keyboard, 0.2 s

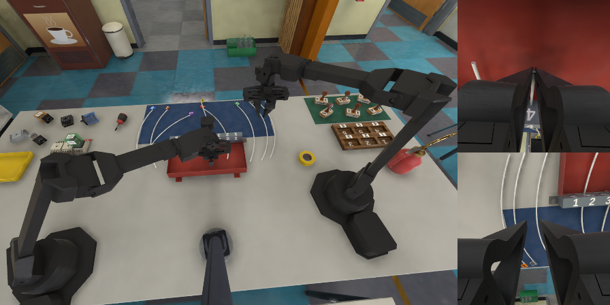R 122 504 514, -2 100 0, -100 -2 -7, 16. L -68 632 408, -1 96 28, -100 1 -8, 2. Camera 654, 0 83 56, 100 0 0

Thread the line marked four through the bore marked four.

R> x1 L> r1 s6 x2
